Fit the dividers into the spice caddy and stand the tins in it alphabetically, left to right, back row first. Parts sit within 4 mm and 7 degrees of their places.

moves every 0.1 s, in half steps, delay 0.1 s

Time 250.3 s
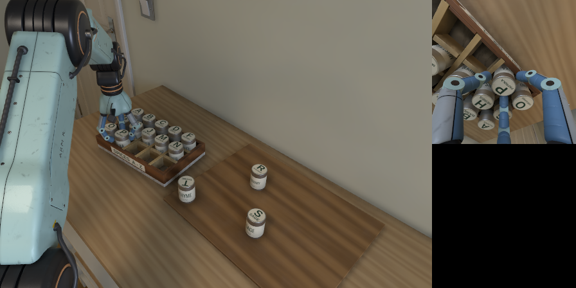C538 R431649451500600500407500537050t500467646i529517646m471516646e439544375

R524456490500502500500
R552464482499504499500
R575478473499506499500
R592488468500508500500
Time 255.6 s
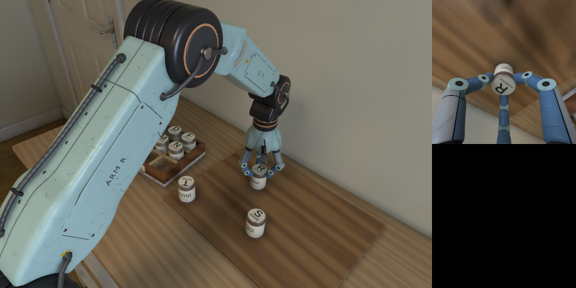C538 R533651413500600500420500559037t500472646i523513646m477513646e488540356

R500464500
R499450499
R496434501
R486428506
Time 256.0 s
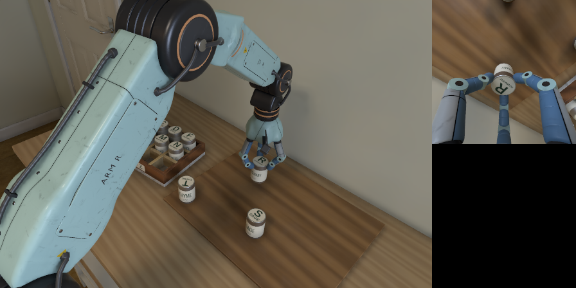C538 R533642413500600501420500559037t500472646i523513646m477513646e486536354

R456438513499498501500
R426456522499496501500
R409476531500494500500
R404490531500494500500
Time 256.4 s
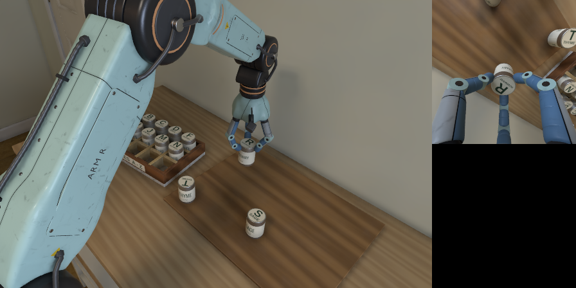C538 R521630417500600500418500558037t500472646i523513646m477513646e479530351

R404498531499496501500
R404500531499496501500
R402500532500494500500
R402500532501494501500
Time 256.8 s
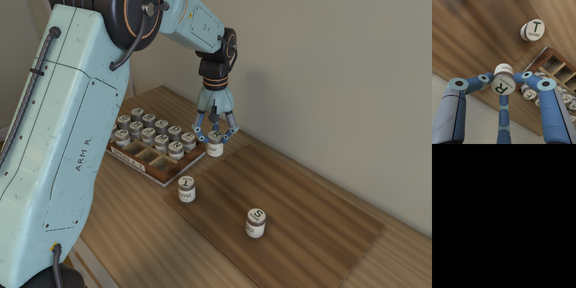C538 R500630424500600500416501555037t500472646i523513646m477513646e469526353

R404500531501496501500
R401500531500496500500
R401498531499494501500
R402500532500494503500
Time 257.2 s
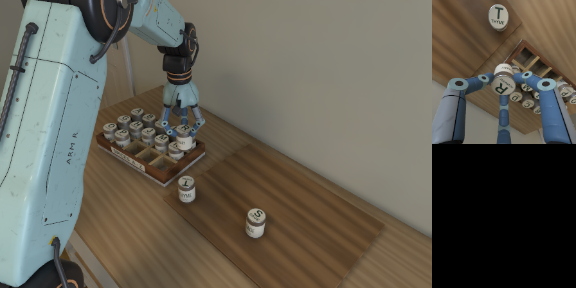C538 R478630431501600500414501551037t500472646i523513646m477513646e460525356

R405502532501496501500
R404502531501496501500
R409502528500494500500
R421504525
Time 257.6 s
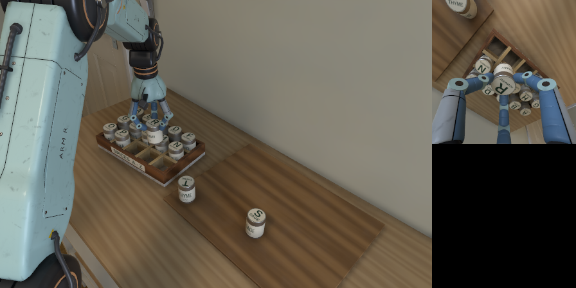C538 R457630438500600500412500548037t500472646i523513646m477513646e451527360

R436506521501498501500
R453508515500498503500
R467510510
R480512506500498500500
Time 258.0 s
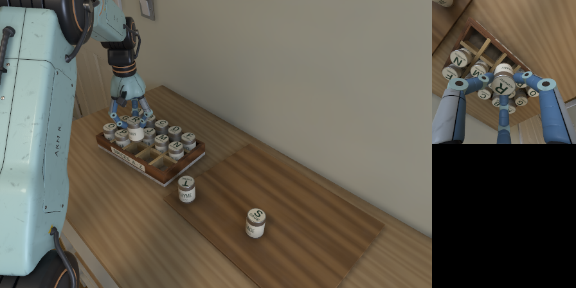C538 R444632442500600499411500546037t500472646i523513646m477513646e445530364

R492506503t500517493i481487490m518488491
R499502501501500501500
hold
hold
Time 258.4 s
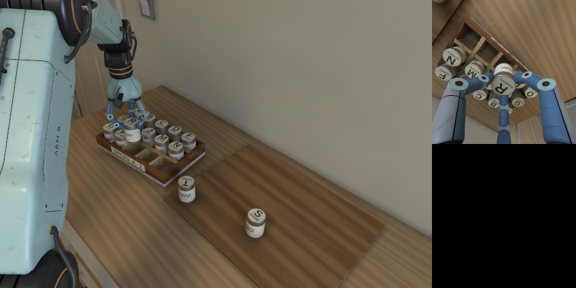C538 R442633442500600500411500546037t500472646i523513646m477513646e444531364

R501510499
R501520501
R501528501
R501532501
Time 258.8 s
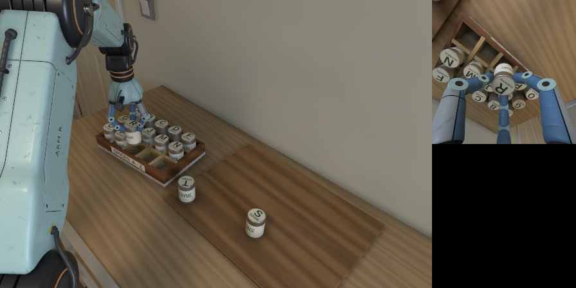C538 R443636443500600500411500546037t500472646i523513646m477513646e444532365

R500526500
R500520500
R500516500
R500518500
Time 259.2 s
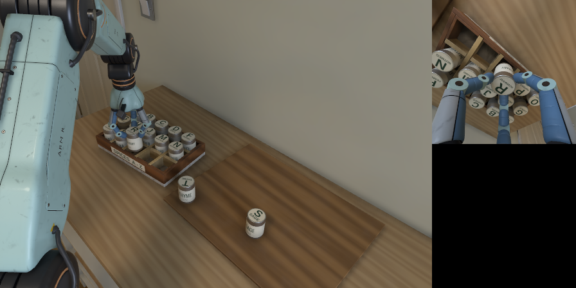C538 R443641443500600500411500546037t500472646i523513646m477513646e444534367

R500520500
R500524500
R500524500
R500524500
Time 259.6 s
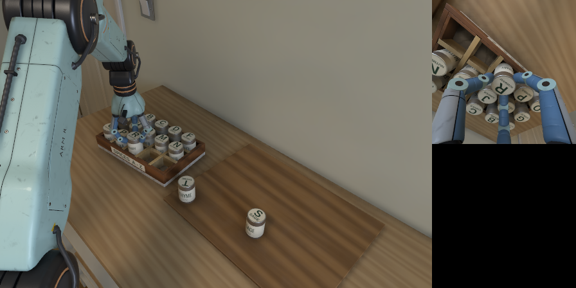C538 R443646443500600500411500546037t500472646i523513646m477513646e444536369

R500520500
R500512500
R500506500
hold
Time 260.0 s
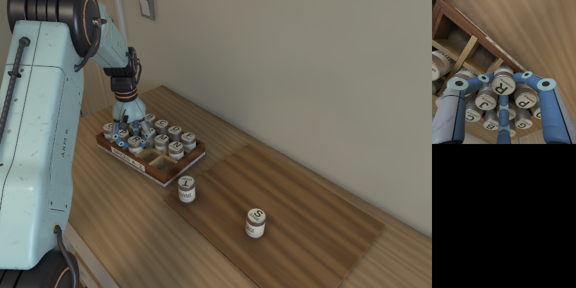C538 R443650443500600500411500546037t500472646i523513646m477513646e444538370

R500502500
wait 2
Rt500509497i490493496m509494496
Rt500500501i499500500m501500500
Rt500498500i502501500m498501500
Rt500496500i503502500m497502500
Ri503501500
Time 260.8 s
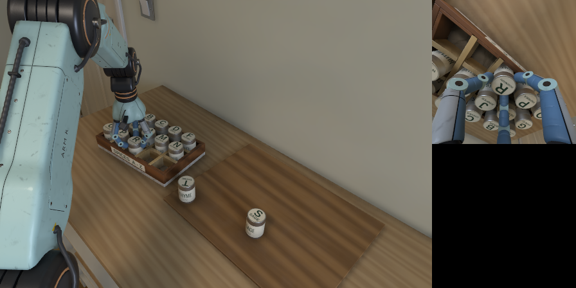C538 R443650443500600500411500546041t500470647i525515646m476514646e444538371

Rm498501500
Ri502501500m498501500
Rt500499500i502501500m498501500
hold
Rm498501500
R500494500t500499500
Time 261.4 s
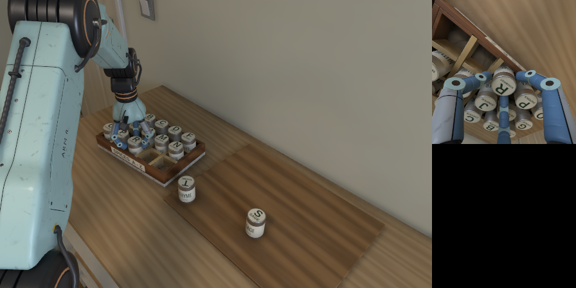C538 R443650443500600500411500546049t500467646i528516646m472516646e444538371

R499486499
R503472497
R506460494
R521458482
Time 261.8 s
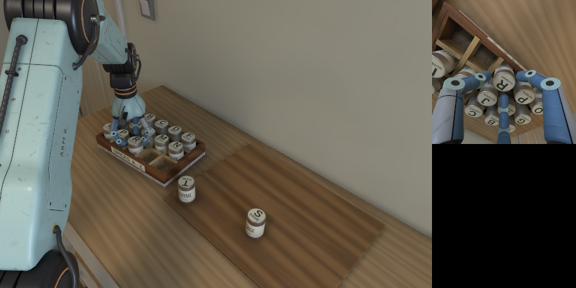C538 R443646442500600500411500546050t500467646i528516646m471517646e444536369

R543466463500502500500
R562478449
R575488440499502499500
R581496434499504499500
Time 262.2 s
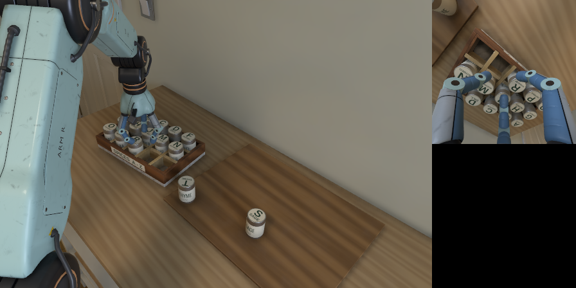C538 R454639433500600500412499547050t500467646i529516646m471517646e448529362

R581500434
R584500431499504499500
R582500432499504499500
R581500434499504499500
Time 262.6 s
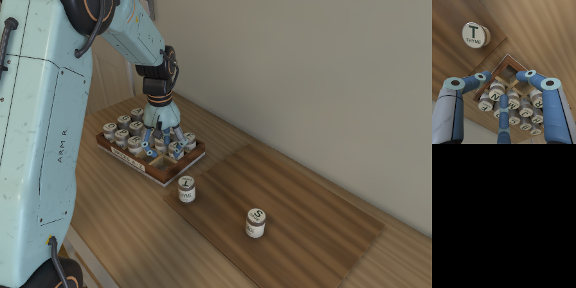C538 R471639418500600500413500549050t500467646i529516646m471517646e456522353

R581500434
R582500432500504500500
R581500434
R584500434499504499500
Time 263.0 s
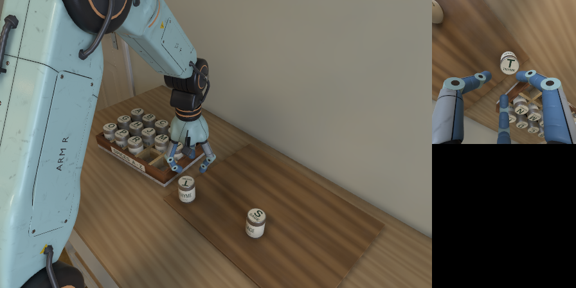C538 R489639404499600501414499552050t500467646i529516646m471517646e463518344

R584500431
R584500431499504499500
R582500432499504499500
R577502435499504499500
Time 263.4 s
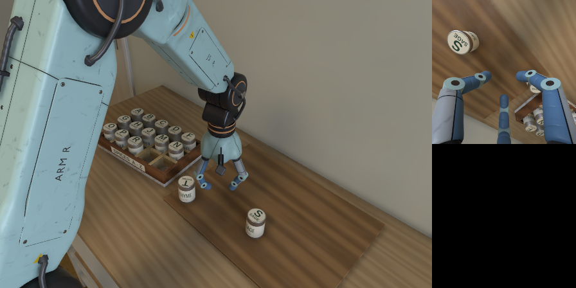C538 R510639386500600500416499554050t500466646i529516646m471517646e471516336

R570504442
R560504452499502499500
R548506461499502499500
R534508472499502499500
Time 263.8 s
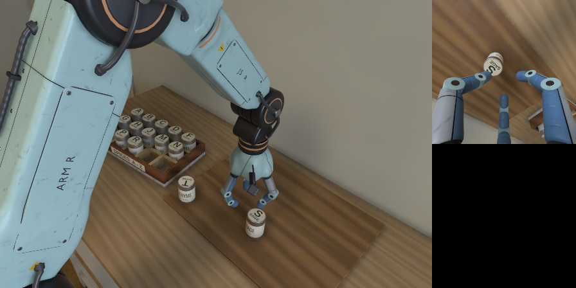C538 R523640375500600500417499556050t500466646i529516646m471517646e476517332

R524510482
R513508490
hold
R500500500
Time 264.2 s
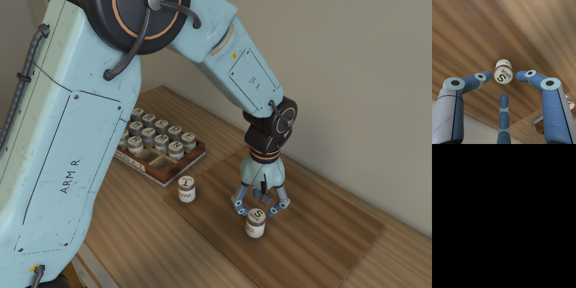C538 R526641373500600500417500556050t500466646i529516646m471517646e478518332

hold
hold
R501514501
R501530501
R501534501
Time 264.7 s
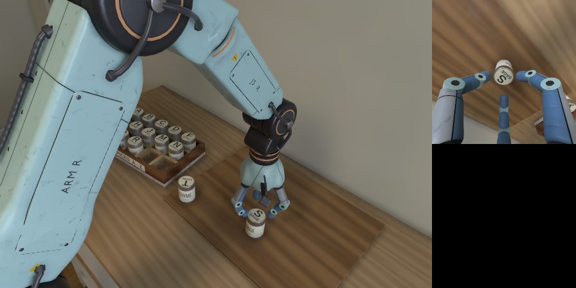C538 R526643373500600500417500556050t500466646i529516646m471517646e479518333

R500532500
R500526500
R500518500
R500512500
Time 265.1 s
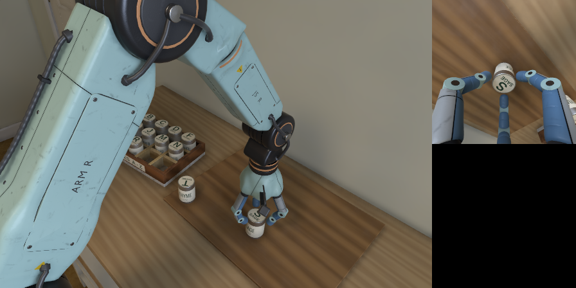C538 R526650373500600500417500556050t500466646i529516646m471517646e482521335

R500508500
hold
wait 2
Rt500504500i496498500m503498500
hold
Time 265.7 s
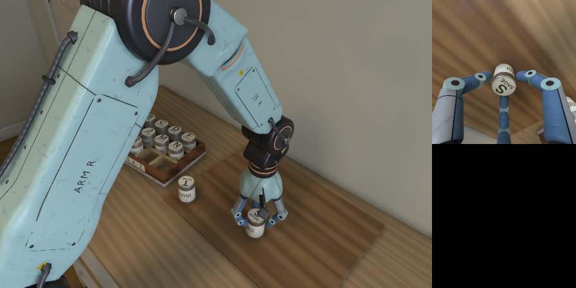C538 R526651373500600500417500556050t500467646i528516646m471517646e483522336

Rt500504500
Rt500504500i496498500m503498500
Rt500504500i496498500m503498500
Rt500501500i499499500
Rt500502499i497498499m503498499
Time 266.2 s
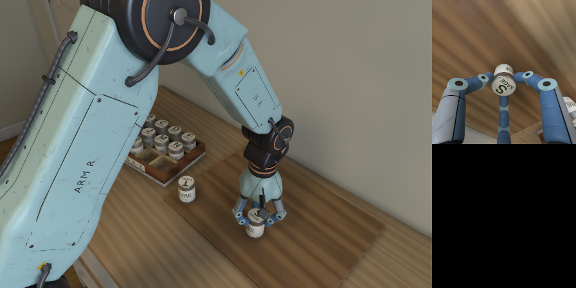C538 R526651373500600500417500556041t500472646i524514647m474515646e483522336

Rt500509497i488493495m511494496
Rt500516494i480488491m519489492
Rt500517493i479487489m521488490
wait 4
R500496500
R500486500
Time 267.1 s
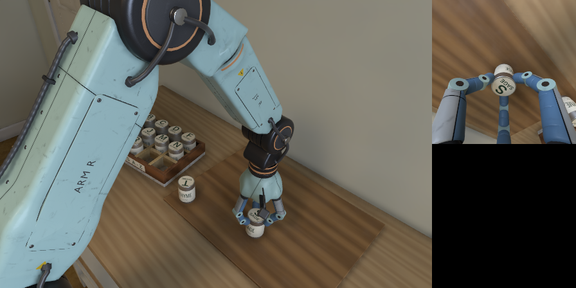C538 R526651373500600500417500556037t500473646i523513646m476514646e483522336

R500472500
R500458500
R497444500
R494428503
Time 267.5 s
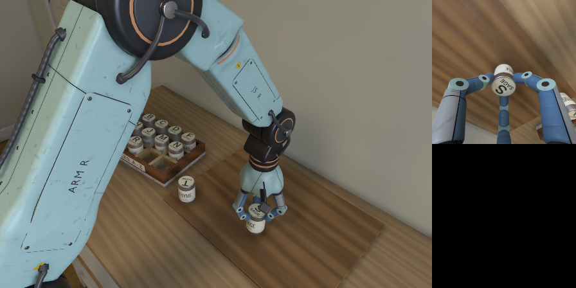C538 R526646373500600500417500556037t500473646i523513646m476514646e480520334

R477430517
R452444539500498500500
R432466556
R423484565499496501500
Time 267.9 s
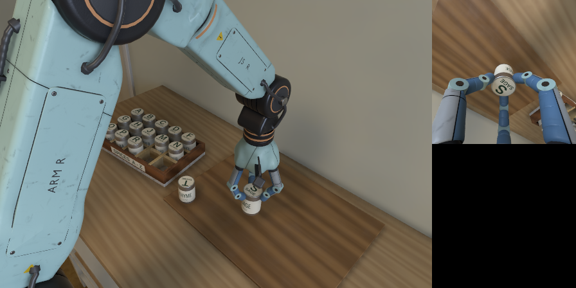C538 R521632377501600500417500556037t500473646i523513646m476514646e472514330

R421494568500496503500
R422500566501496501500
R421500565501496501500
R421500565501496501500
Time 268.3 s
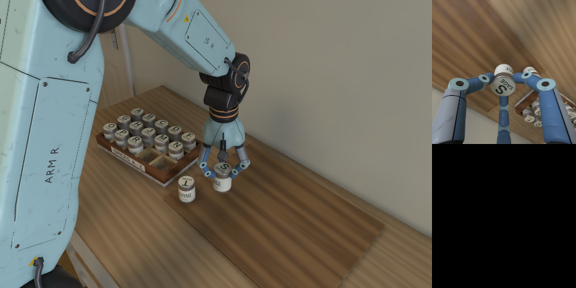C538 R504629391500600499416501553037t500473646i523513646m476514646e466514334

R421500565501496501500
R421500565501496501500
R423500565501496501500
R422500566501496501500
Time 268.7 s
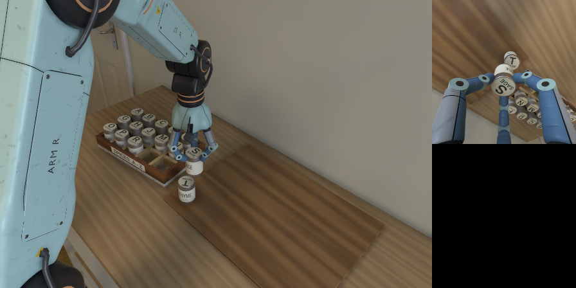C538 R487629406500600500414501551037t500473646i523513646m476514646e460515340

R419500566501496501500
R422500563501496501500
R425502560500496500500
R433504555
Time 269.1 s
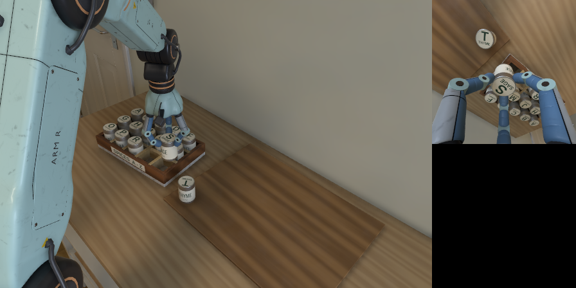C538 R469629420500600500412500548037t500473646i523513646m476514646e455519349

R443506548501498501500
R455508539
R467510527501498501500
R479512515
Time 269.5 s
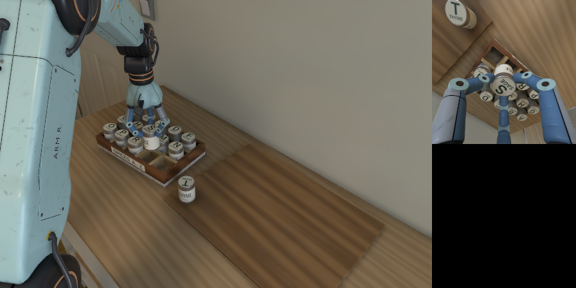C538 R457631431501600500412501547037t500473646i523513646m476514646e450524356

R490508507
R497504503
hold
R500500500
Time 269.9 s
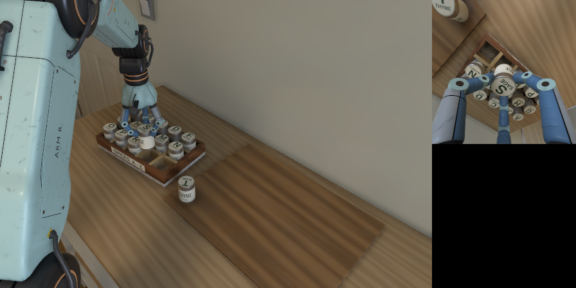C538 R454633434500600500411500546037t500473646i523513646m476514646e449526358

hold
R500506500500498500500
R500516500500496500500
R500526500500496500500
R500530500
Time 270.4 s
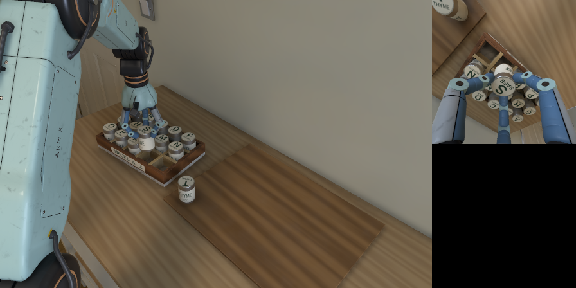C538 R454634433500600500411500545037t500473646i523513646m476514646e449526359

R501530499
R501524499i480489490
R500518500
R500516500
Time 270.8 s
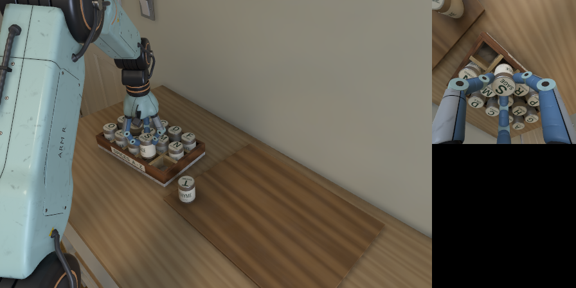C538 R454641433500600500410500544037t500473646i523513646m476514646e449528361

R500518500
R500522500
R501526501
R501526501
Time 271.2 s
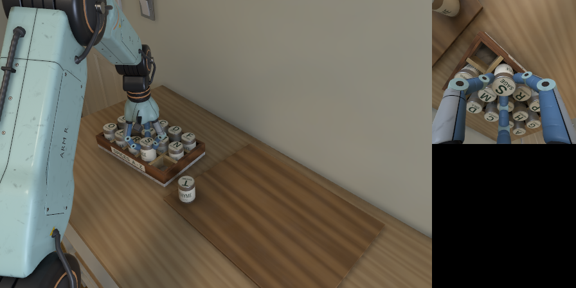C538 R454645433500600500410500544037t500473646i522513646m476514646e450530363

R500520500
R500514500
R500510500
R500506500
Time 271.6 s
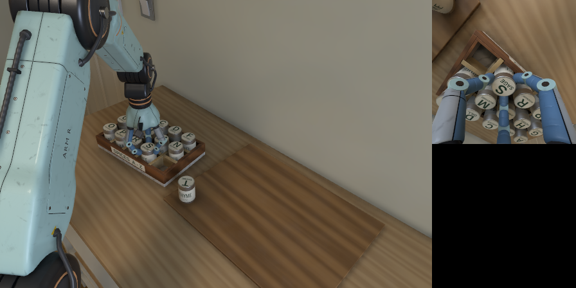C538 R454649433500600500410500544037t500473646i522513646m476514646e450532365

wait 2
Rt500508497i490494496m511494496
Rt500499500i499500500m501500500
Rt500498500i502501500m498501500
Rt500496500i503502500m497502500
Ri503502500m497502500
R500502500
